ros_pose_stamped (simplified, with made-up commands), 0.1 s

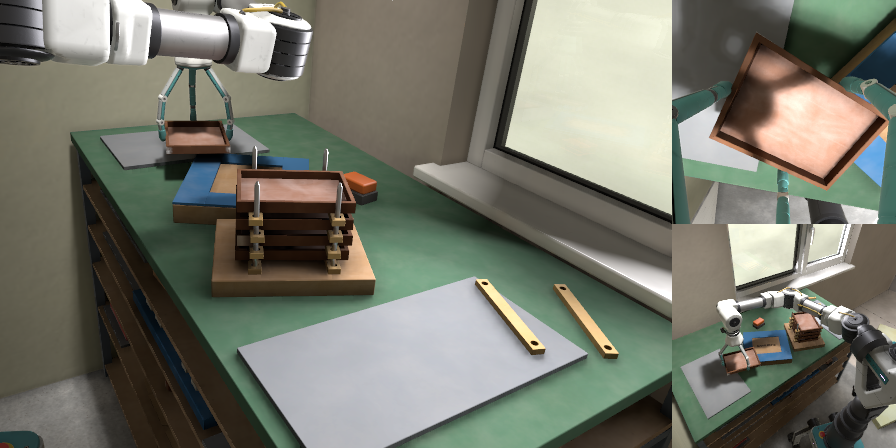R 550 -385 884, 1 0 -100, -99 -13 -1, 141, tips 0 -72 201, 69 38 200, -70 39 200. Base. Camera -738 -484 1290, 88 -17 -44, -15 -99 8
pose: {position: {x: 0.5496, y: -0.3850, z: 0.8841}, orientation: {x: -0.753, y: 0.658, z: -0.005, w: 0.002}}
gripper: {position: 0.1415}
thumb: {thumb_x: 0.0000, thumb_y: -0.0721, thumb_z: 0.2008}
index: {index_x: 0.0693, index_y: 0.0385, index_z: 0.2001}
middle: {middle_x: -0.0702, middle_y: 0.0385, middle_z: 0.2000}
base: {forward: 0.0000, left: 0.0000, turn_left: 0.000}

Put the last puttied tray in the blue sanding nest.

pose: {position: {x: 0.4907, y: -0.4272, z: 0.8846}, orientation: {x: -0.723, y: 0.691, z: -0.001, w: 0.000}}
gripper: {position: 0.1265}
thumb: {thumb_x: 0.0000, thumb_y: -0.0640, thumb_z: 0.2017}
index: {index_x: 0.0476, index_y: 0.0308, index_z: 0.2022}
middle: {middle_x: -0.0490, middle_y: 0.0312, middle_z: 0.2021}
base: {forward: -0.0002, left: 0.0000, turn_left: 0.000}
